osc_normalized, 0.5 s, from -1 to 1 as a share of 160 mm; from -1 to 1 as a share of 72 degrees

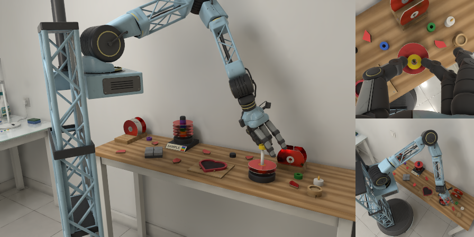R 655 -238 963, 39 -5 -92, -5 -100 3, 30, tips 0 -28 176, 30 94 177, 0 25 177, -30 94 176. Camera -195 -1181 1403, 42 87 -25, 90 -44 -3

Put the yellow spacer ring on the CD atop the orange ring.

[0.001, 0.001, -0.313, 0.000, 0.000, 0.000, 0.80, 0.000, 0.000, 0.000, 0.000, 0.000, 0.000, 0.000, 0.003, 0.008, 0.000, 0.000, 0.000]
